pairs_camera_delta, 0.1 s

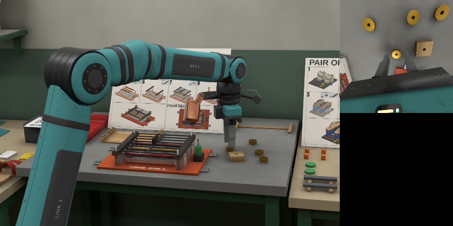R 182 85 1685, 4 96 28, 15 27 -95, 39. Camera 598, -4 -96 -28

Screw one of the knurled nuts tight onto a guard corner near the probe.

position x=+1 y=+16 z=+5 rotation rx=+0.1 ry=+0.1 rz=+0.0
